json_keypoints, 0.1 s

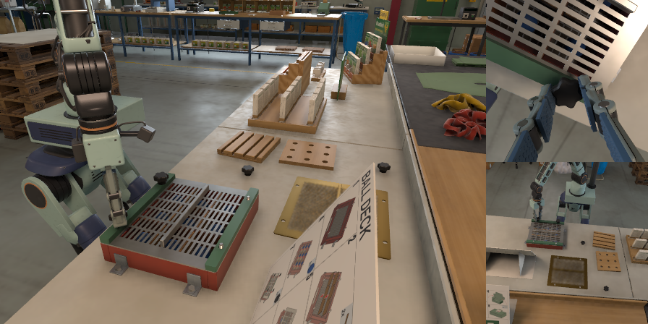R 343 -313 91, 1 0 -100, 67 -74 1, 31. Base. Camera 767 -768 500, -28 84 -46, 95 32 0
{"arm": {"points": [342.2, -312.9, 210.9, 326.1, -294.3, 90.7, 360.8, -332.3, 91.2]}, "base": [0.0, 0.0, 0.000]}

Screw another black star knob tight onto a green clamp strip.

{"arm": {"points": [341.2, -313.4, 209.9, 339.0, -303.3, 90.0, 343.9, -322.7, 89.9]}}
